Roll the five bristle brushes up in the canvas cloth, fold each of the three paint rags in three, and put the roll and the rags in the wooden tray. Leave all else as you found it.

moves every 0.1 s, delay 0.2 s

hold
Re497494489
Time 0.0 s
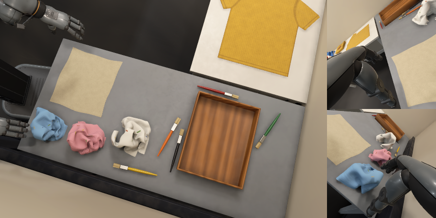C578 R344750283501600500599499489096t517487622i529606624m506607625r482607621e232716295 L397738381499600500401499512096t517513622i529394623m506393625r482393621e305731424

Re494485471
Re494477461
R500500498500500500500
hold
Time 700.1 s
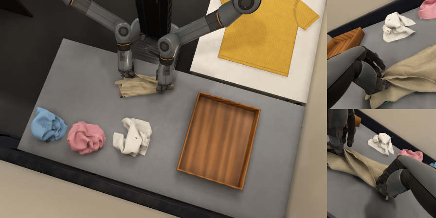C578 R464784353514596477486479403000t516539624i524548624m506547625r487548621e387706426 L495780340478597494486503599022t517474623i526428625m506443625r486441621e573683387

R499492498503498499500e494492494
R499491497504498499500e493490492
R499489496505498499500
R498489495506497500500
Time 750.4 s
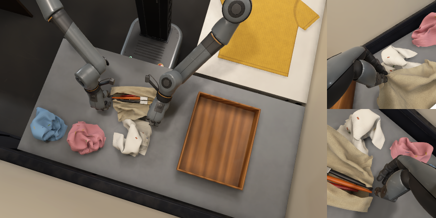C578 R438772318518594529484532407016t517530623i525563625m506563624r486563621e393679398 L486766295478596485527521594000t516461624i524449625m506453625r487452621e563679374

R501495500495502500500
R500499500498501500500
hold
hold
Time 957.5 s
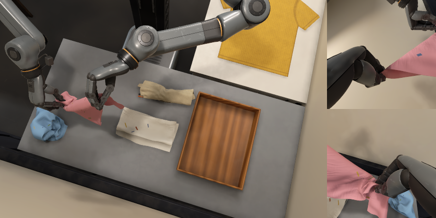C578 R408716300543589486468500405000t516535625i524550625m506550626r487548621e352642404 L455669289481544412591540501000t514457623i524450625m506449625r487452621e569668363

R502505499500501498500 L497499501490509490500
R502505499499501499500 L497499501489509490500
R502506498499501499500 L497499501489509491500
R502505498499502498500 L497499502489508491500
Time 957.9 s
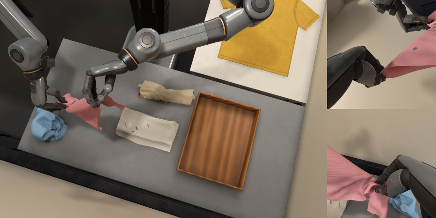C578 R409717299544588484466500406000t516535625i524550625m506550626r487548621e352645403 L453668290476534409595528486000t514457623i524450625m506449625r487452621e570663362

R502505499 L496499502490508491500
R501504499500501499500 L497499501491507492500
R501503499500501499500 L498499500493505494500
L499499501497503497500
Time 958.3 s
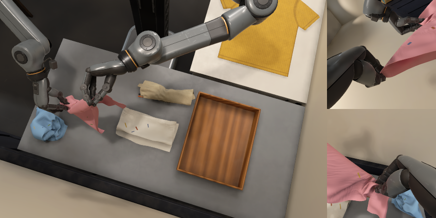C578 R410720298546587482464500407000t516535625i524550625m506550626r487548621e352648403 L451667291468521408595508468000t514457623i524450625m506449625r487452621e571659362

R500501500 L500499501499501499500
hold
L500500500
hold
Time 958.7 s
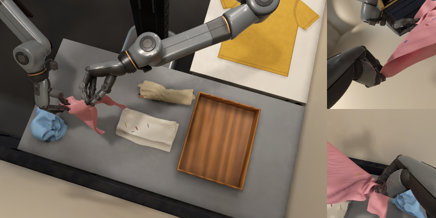C578 R411721298547587482463500407000t516535625i524550625m506550626r487548621e353649403 L451667291464517408593500464000t514457623i524450625m506449625r487452621e571656362

hold
hold
hold
hold
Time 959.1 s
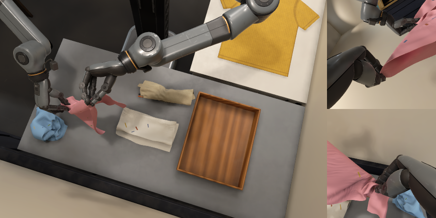C578 R411721298547587482463500407000t516535625i524550625m506550626r487548621e353649403 L451667291464517408593500464000t514457623i524450625m506449625r487452621e571657362

hold
hold
hold
hold
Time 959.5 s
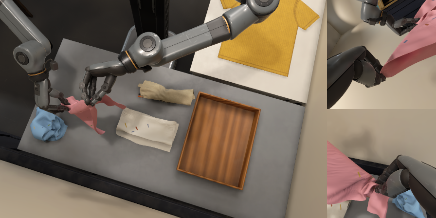C578 R411721298547587482463500407000t516535625i524550625m506550626r487548621e353649403 L451667291464517408593500464000t514457623i524450625m506449625r487452621e571657362

R501500500t503526490i499486494m500493496r500502500e501498498
R503501500t502510495i500502500m500505498r499511501e502498496
R504502499t501493499i501515501m500516499r499516500
R505503498t500487499i502518500r498518501
R505503498t500484501i502520500m500516500r499510499
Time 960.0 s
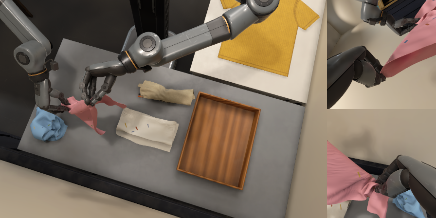C578 R411721298546587482463500407000t516536624i524552625m506552625r487551621e353649402 L451667291464517408593500464000t514457623i524450625m506449625r487452621e571657362

R506503499t500491501i501509499m500508500r499507499
R506503499t500498500i500502499m500504500
R506504499
R506504498
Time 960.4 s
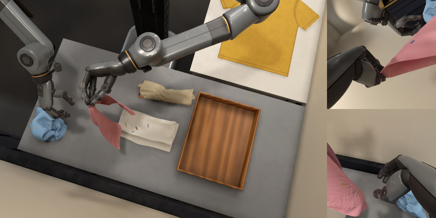C578 R413723297546587482463500407031t517523624i526572625m506570625r486568621e354650401 L451667291464517408593500464000t514457623i524450625m506449625r487452621e571657362

R505503498
R504502499
R503502500
hold
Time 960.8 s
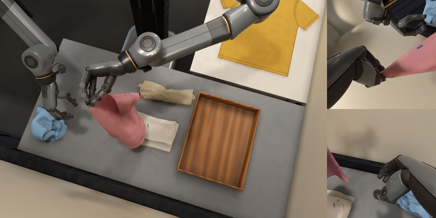C578 R416724296546587482463500407030t517524623i526570625m506571625r485570621e355652399 L451667291464517408593500464000t514457623i524450625m506449625r487452621e571657362

hold
hold
hold
hold
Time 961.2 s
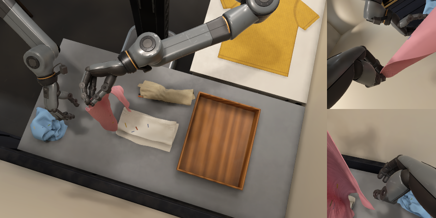C578 R417725296547587482463500407030t517524623i526570625m506571625r485570621e356653399 L451667291464517408593500464000t514457623i524450625m506449625r487452621e571657362

R498500503499501498500t500496500i500503500m500503500r500504500
R496501507497503495500t500493500i501506500m500507500r499507500
R493501512495505492500m500506500
R491501515494506490500
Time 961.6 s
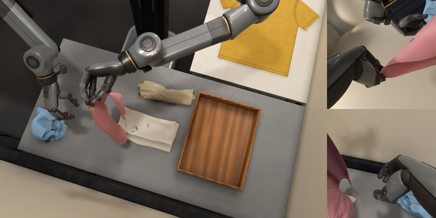C578 R416725296547586481463500407031t517523623i526571625m506571625r485571621e355653400 L451667290464517408593500464000t514457623i524450625m506449625r487452621e571657362

R490502517493507489500
R490502517492508488500
R491502517492508488500
R492503517493507488500
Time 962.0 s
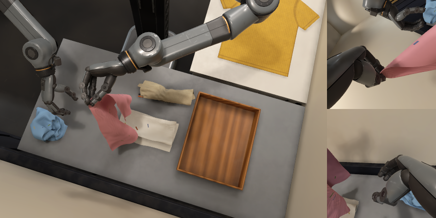C578 R413725302556577469454498411043t517517623i526576625m506577625r485577621e350664411 L451667291464517408593500464000t514457623i524450625m506449625r487452621e571657362

R492503517493507488500
R492503517492508488500
R492502517492508488500
R492503516493507488500e520542540
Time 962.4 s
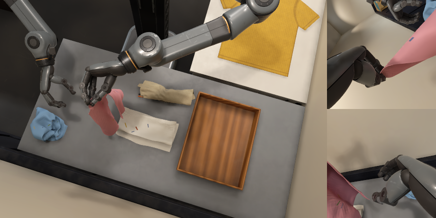C578 R410725307564564456445498416043t517517623i526576625m506577625r485577621e349678426 L451667291464517408593500464000t514457623i524450625m506449625r487452621e571657362

R494502512494505490500e522537533
R495502509496504494500e518526523
R498501504498503497500
hold
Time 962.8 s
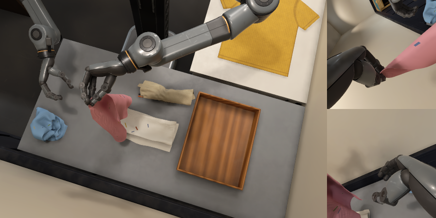C578 R406725314568547443436499423043t517517623i526576625m506577625r485577621e355693442 L451667291464517408593500464000t514457623i524450625m506449625r487452621e571657362

R500500499
hold
hold
hold
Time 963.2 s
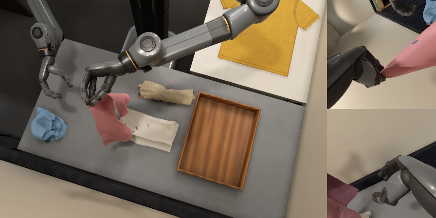C578 R405725315568542440433500425043t517517623i526576625m506577625r485577621e358697445 L451667291464517408593500464000t514457623i524450625m506449625r487452621e571657362

hold
hold
hold
hold
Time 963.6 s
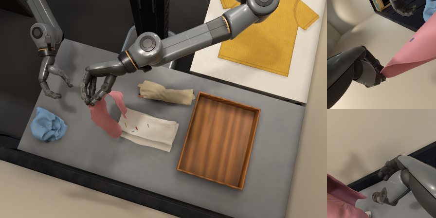C578 R405725315568542440433500425043t517517623i526576625m506577625r485577621e358697445 L451667291464517408593500464000t514457623i524450625m506449625r487452621e571657362

hold
hold
hold
hold
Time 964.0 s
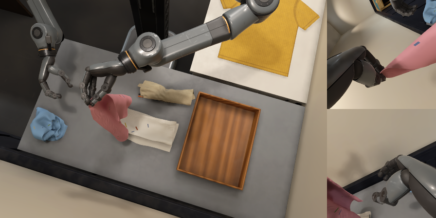C578 R405725315568542440433500425043t517517623i526576625m506577625r485577621e358697445 L451667291464517408593500464000t514457623i524450625m506449625r487452621e571657362

hold
hold
hold
hold
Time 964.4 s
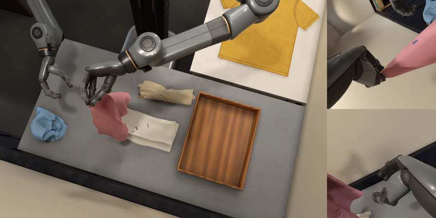C578 R405725315568542440433500425043t517517623i526576625m506577625r485577621e358697445 L451667291464517408593500464000t514457623i524450625m506449625r487452621e571657362

hold
hold
hold
hold
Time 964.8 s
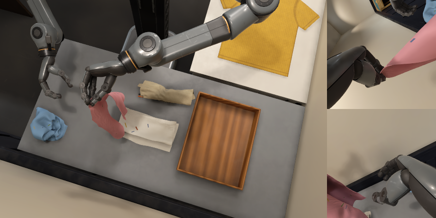C578 R405725315568542440433500425043t517517623i526576625m506577625r485577621e358697445 L451667291464517408593500464000t514457623i524450625m506449625r487452621e571657362

hold
hold
hold
hold
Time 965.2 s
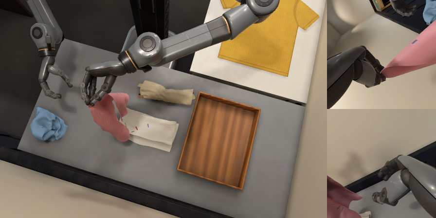C578 R405725315568542440433500425043t517517623i526576625m506577625r485577621e358697445 L451667291464517408593500464000t514457623i524450625m506449625r487452621e571657362

hold
hold
hold
hold
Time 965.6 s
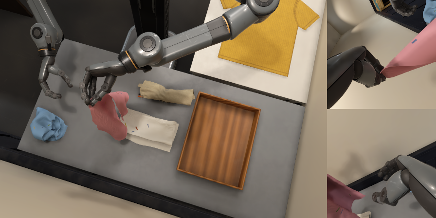C578 R405725315568542440433500425043t517517623i526576625m506577625r485577621e358697445 L451667291464517408593500464000t514457623i524450625m506449625r487452621e571657362

hold
hold
hold
hold
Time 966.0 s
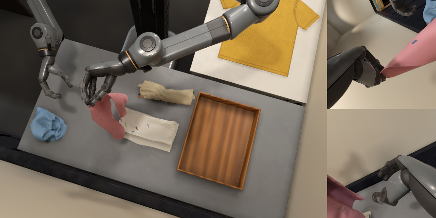C578 R405725315568542440433500425043t517517623i526576625m506577625r485577621e358697445 L451667291464517408593500464000t514457623i524450625m506449625r487452621e571657362

hold
hold
hold
hold
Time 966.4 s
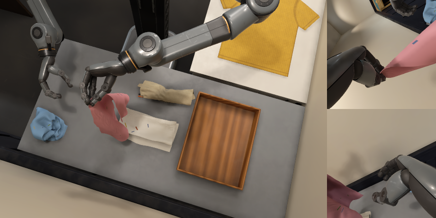C578 R405725315568542440433500425043t517517623i526576625m506577625r485577621e358697445 L451667291464517408593500464000t514457623i524450625m506449625r487452621e571657362

hold
hold
hold
hold
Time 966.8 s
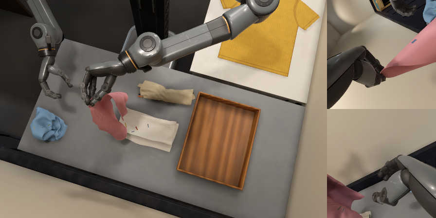C578 R405725315568542440433500425043t517517623i526576625m506577625r485577621e358697445 L451667291464517408593500464000t514457623i524450625m506449625r487452621e571657362

hold
hold
hold
hold
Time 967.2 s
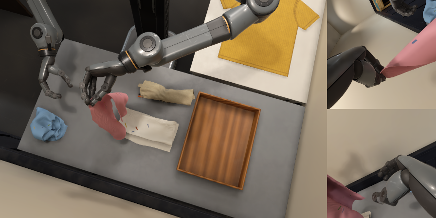C578 R405725315568542440433500425043t517517623i526576625m506577625r485577621e358697445 L451667291464517408593500464000t514457623i524450625m506449625r487452621e571657362

hold
hold
hold
hold
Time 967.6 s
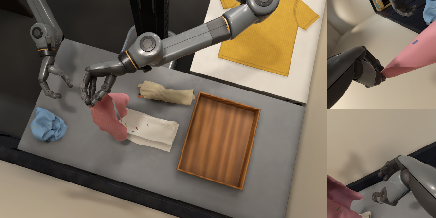C578 R405725315568542440433500425043t517517623i526576625m506577625r485577621e358697445 L451667291464517408593500464000t514457623i524450625m506449625r487452621e571657362

hold
hold
hold
hold
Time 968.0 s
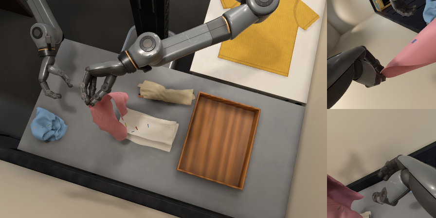C578 R405725315568542440433500425043t517517623i526576625m506577625r485577621e358697445 L451667291464517408593500464000t514457623i524450625m506449625r487452621e571657362

hold
R500500500500499500500t500504500i500496500m500495500r500495500 L500500501500501500500
Rt500507500i500497500m500498500 L501500502500503500500
R500499500500498499500t500503500i500499500m500498500r500499500e502503501 L501500502500504500500
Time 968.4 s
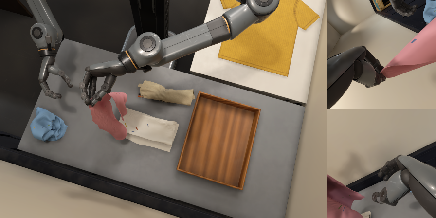C578 R405725315568542440434500425043t517517623i526576625m506577625r485577621e358697445 L451667291464517408593500463000t514457623i524450625m506449625r487452621e571657362

R500499499t500503500i500498500m500498500r500499500 L502500502500505500500
R500499499499497499500t501511498i499493499m500495499 L502499503500507500500
R500498498499496500500t500501500i500499500m500499500 L502499504500509500500
R500498498500495499500t500497500i500501500 L502500505500510500500
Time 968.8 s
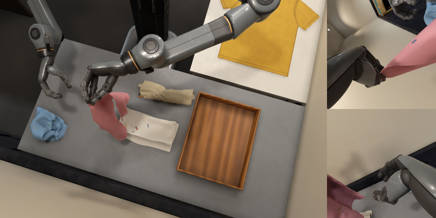C578 R405725315570542442436500423034t517522623i526573624m506573625r485573621e358698445 L451667292458517411590500457000t514457623i524450625m506449625r487452621e572657363

R500498498500495499500m500501500 L503500505500511500500
R500499498500495499500 L503500505500511500500
R500498497500495499500 L503500505500511500500
R500497497499495499500 L503499504500512500500
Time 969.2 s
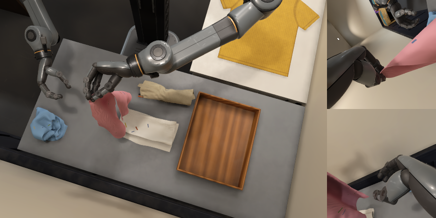C578 R405724314574540447442501419034t517522623i526572624m506572625r485572621e357696444 L452667294444517419583500444000t514457623i524450625m506449625r487452621e573656364

R499498498499495499500 L503499504500512500500
R499499498500495499500 L503500505500511499500
R500498498500496499500 L502500505500511499500
R500498498500496499500 L502500505500511500500
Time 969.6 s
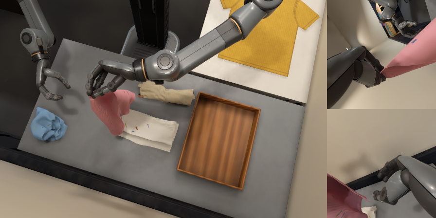C578 R405723313579539452448501415034t517521623i526572624m506572624r485572621e355694442 L453667296431517430571500430000t514457623i524450625m506449625r487452621e573655364

R500498497499495500500 L502499505500512500500
R500498497499495500500 L503499504500512500500
R500499497500495499500 L503500504500511500500
R500498497500495499500 L502500504500511500500
